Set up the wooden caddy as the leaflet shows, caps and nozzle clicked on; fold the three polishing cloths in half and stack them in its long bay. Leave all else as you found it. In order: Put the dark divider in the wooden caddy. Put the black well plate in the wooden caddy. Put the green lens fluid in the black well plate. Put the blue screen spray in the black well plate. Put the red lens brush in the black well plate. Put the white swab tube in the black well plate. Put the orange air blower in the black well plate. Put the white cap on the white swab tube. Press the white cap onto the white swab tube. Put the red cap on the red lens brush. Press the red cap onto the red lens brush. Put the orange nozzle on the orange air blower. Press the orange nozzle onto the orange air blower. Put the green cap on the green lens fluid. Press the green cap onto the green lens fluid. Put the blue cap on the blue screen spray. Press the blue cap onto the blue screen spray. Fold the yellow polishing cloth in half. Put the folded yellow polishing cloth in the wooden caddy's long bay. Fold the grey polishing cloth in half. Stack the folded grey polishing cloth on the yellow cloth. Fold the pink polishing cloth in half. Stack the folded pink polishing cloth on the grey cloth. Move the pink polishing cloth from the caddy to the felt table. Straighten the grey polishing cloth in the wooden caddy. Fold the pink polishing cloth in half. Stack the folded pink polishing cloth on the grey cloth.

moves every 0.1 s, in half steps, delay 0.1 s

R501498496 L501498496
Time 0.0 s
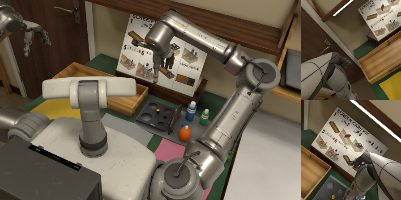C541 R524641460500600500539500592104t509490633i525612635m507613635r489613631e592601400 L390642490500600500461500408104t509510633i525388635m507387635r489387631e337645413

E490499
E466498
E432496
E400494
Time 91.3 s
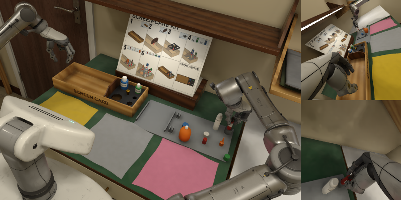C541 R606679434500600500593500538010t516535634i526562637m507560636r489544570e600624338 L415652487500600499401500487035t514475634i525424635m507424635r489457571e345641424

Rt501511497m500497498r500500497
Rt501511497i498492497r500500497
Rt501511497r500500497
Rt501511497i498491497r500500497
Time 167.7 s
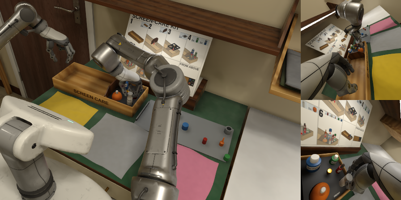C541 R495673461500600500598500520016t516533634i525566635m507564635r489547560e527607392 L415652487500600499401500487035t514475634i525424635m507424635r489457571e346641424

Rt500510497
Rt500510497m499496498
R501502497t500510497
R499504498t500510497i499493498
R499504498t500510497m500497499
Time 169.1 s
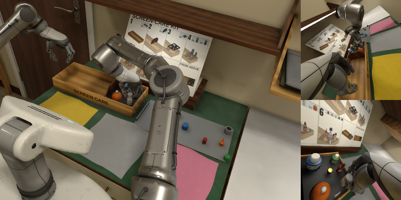C541 R494674461500600500598500520018t516532634i526568636m506565635r489547560e527608392 L415652487500600499401500487035t514475634i525424635m507424635r489457571e346641424

Ri500501500m500501500
Rt500499500m500502500
Rt499496500i500505500m500505500
Rt499494500i500506500m500508500r500498505
Rt499496500m500507500r500497507
Rr500497507
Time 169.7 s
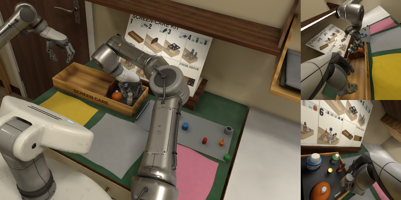C541 R494674461500600500598500520027t515528634i526572636m507570635r489546561e527608392 L415652487500600499401500487035t514475634i525424635m507424635r489457571e346641424

Rm500502501r500499506
hold
hold
Rr500500501
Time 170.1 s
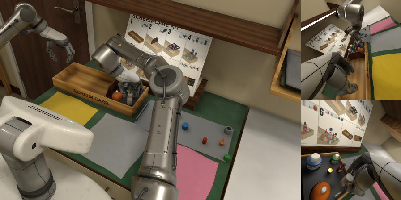C541 R494674461500600500598500520032t515526634i526575636m507575636r489544571e527608392 L415652487500600499401500487035t514475634i525424635m507424635r489457571e346641424

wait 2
R500484496
R500470496
R503458497
R508456494
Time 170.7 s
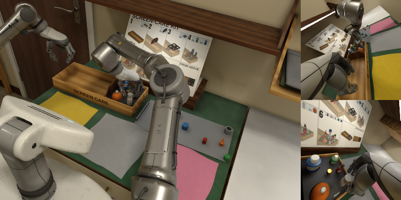C541 R494670461500600500598500520032t515526634i526575636m507575636r489544571e526605391 L415652487500600499401500487035t514475634i525424635m507424635r489457571e346641424

R524462485
R538474478500498500500
R553490471500496500500
R559500466498496501500t500499500i500501500m500501500
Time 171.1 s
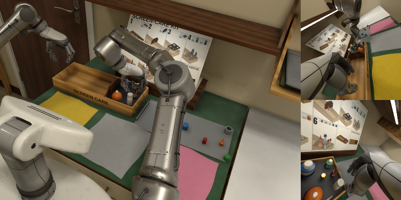C541 R500664458500600501598500521032t515526634i526575636m507575636r489544571e534601387 L415652487500600499401500487035t514475634i525424635m507424635r489457571e346641424

R563506465498496501500
R563506465500496500500
R563504465500496500500
R560504464
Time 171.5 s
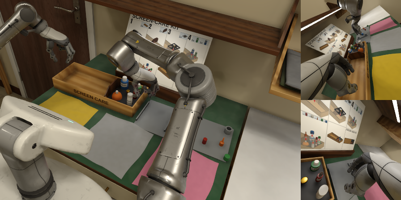C541 R513665451500600501597500524034t514526634i526575636m507575636r489544571e549599381 L415652487500600499401500487035t514475634i525424635m507424635r489457571e345641424

R561506465497496499500
R561506465
R563506465500496500500
R563506465500496500500
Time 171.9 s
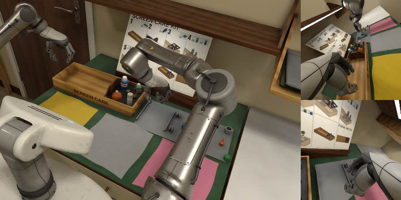C541 R526667444500600500596500526034t514526634i526576636m507576636r489544571e561599374 L415652487500600499401500487035t514475634i525424635m507424635r489457571e345641424

R563506465500496500500
R561506465500496500500
R561504465500496500500
R561504465498496501500
